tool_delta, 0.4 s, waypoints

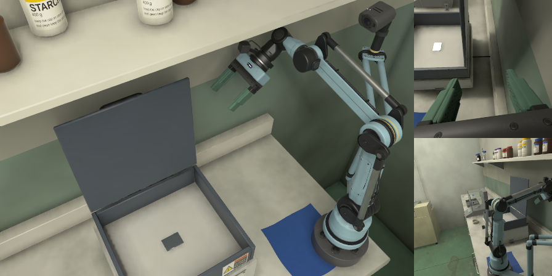R 50 700 775, -69 64 -34, -56 -17 81, 70. Camera 1066, 0 75 66, 100 0 0

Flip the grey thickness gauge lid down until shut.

R530543524458509574475
